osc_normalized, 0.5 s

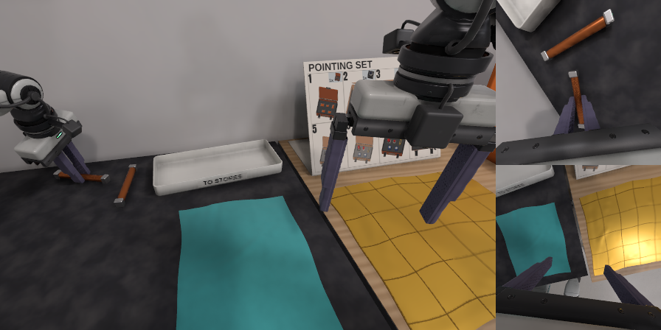R 422 -124 172, 0 0 -100, 0 -100 0, 128. L 581 533 21, 25 12 -96, -97 -1 -26, 17. Base. Camera 156 14 418, 80 13 -59, 16 -99 0

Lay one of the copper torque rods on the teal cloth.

[0.148, -0.003, -0.017, 0.001, -0.002, -0.111, -0.61, -0.005, -0.007, 0.148, 0.000, 0.000, 0.000, 1.00, 0.000, 0.000, 0.000]
